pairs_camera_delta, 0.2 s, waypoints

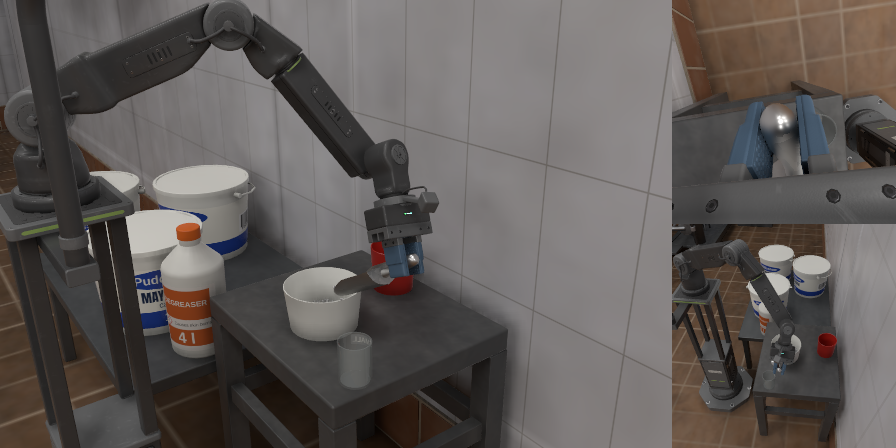R 114 73 1090, 16 98 -7, -81 9 -57, 22. Camera 872, -3 -93 -37

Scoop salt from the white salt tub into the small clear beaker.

position x=+8 y=+19 z=-52 rotation rx=-2.0 ry=+3.4 rz=-0.1 grip=-21
